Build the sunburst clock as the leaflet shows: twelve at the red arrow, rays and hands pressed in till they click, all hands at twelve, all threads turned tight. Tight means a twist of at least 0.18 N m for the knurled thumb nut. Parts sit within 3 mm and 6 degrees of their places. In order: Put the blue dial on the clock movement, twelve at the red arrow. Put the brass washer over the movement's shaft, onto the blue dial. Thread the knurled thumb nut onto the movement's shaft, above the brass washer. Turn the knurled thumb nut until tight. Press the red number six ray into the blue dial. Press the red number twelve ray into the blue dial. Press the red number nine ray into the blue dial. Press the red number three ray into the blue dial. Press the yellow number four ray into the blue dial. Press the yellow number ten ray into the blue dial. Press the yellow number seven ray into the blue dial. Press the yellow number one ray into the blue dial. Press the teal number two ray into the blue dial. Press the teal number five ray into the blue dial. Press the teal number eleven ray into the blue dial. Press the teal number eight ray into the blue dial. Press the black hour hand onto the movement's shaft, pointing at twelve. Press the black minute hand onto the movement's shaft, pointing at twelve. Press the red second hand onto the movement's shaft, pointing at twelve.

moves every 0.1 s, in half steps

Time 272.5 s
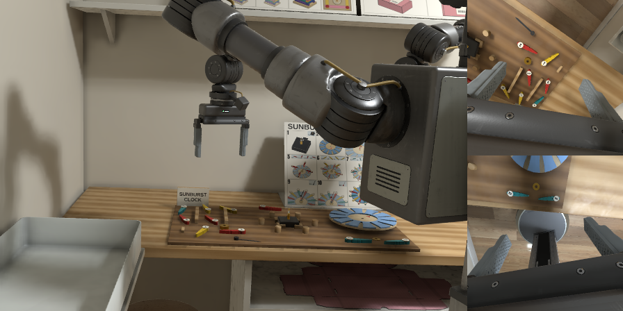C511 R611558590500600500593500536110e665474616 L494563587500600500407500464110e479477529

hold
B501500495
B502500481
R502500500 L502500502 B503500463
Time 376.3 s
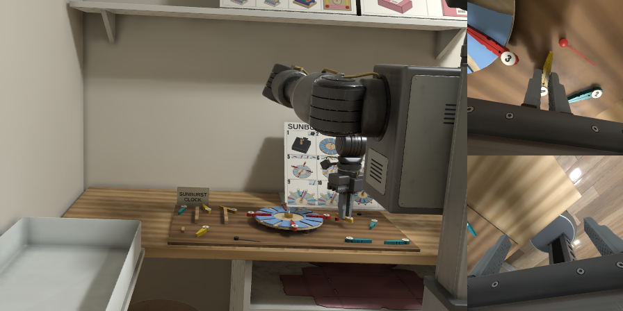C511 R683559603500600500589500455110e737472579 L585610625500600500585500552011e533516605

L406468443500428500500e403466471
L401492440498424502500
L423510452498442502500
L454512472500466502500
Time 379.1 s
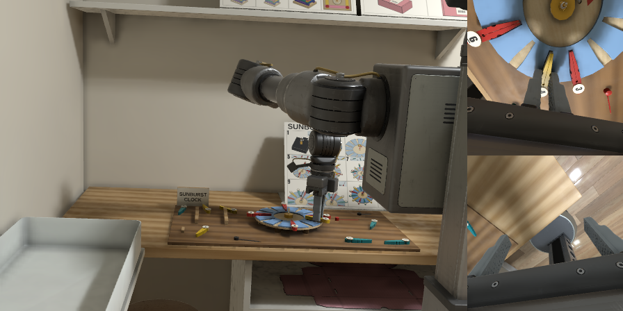C511 R682558603500600500589500455110e737472579 L565610612499600500547500588011e512515598

L500498500
hold
hold
hold
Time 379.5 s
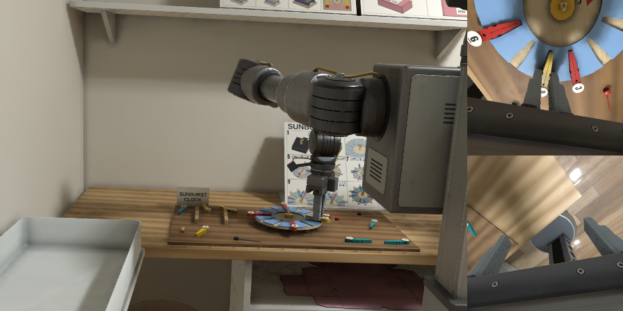C511 R682558603500600500589500455110e737472579 L565610612499600500547500589011e512515598

L500506500500500502500
L498512500501498504500
L498510500
L500504500502500502511
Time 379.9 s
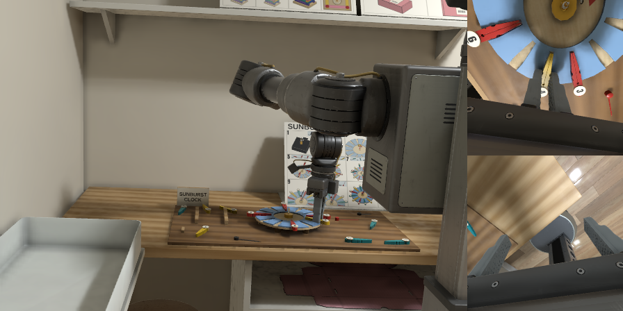C511 R683558603500600500589500455110e737472579 L565611612498600501546500589011e513516598

hold
hold
hold
L500498500
L500492500498500498500
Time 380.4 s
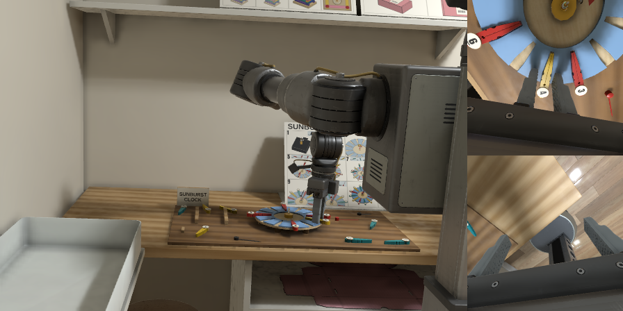C511 R682558603500600500589500455110e737472579 L564611612497600501546500589022e514516598

L500486500499500496500
L500488500499500496500
hold
hold
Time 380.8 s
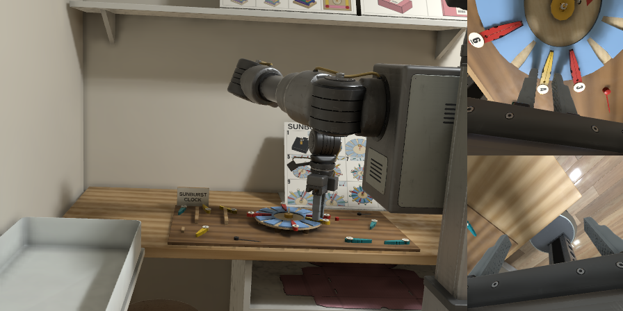C511 R682558603500600500589500455110e737472579 L565609612499600500546500589022e512515598

L500500500500500500477
hold
hold
hold
hold
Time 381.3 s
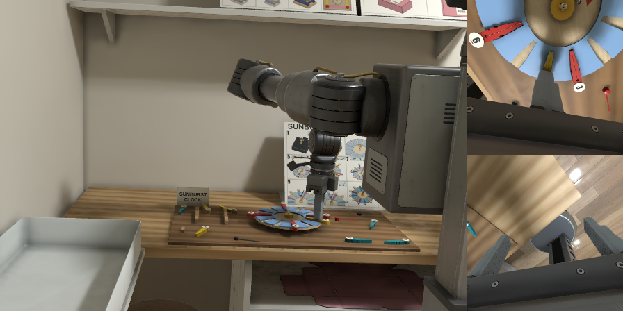C511 R682558603500600500589500455110e737472579 L565609612499600500546500589000e512515598

hold
hold
L500508500
L500514500
L500520500
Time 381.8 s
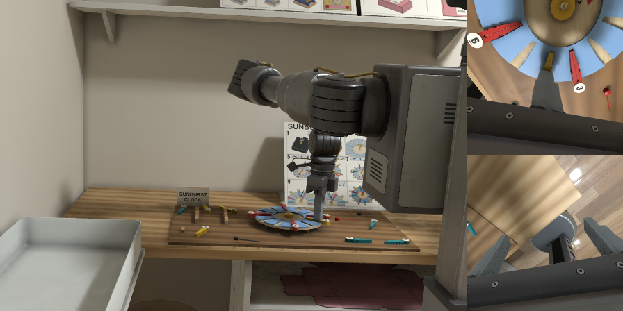C511 R683558602500600500589500455110e737472579 L565610612499600500546500589000e512516598

L500524500
L500526500
hold
L498516500
